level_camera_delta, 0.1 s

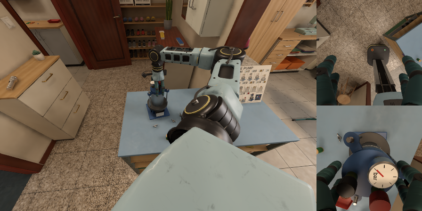R -4 462 535, 0 100 0, -27 0 96, 97, tips 19 -57 131, 19 57 131, -19 57 132, -19 -56 132. L -424 136 -17, 0 100 0, 55 0 84, 112, tips 19 66 131, 19 -66 131, -19 -66 131, -19 66 131. Base. Head -57 50. Camera 696, 0 77 64, 100 0 0

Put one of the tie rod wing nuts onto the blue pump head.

R500494500500500500501t500500500i500500500m500500500r500499500 L500500500 B500500500
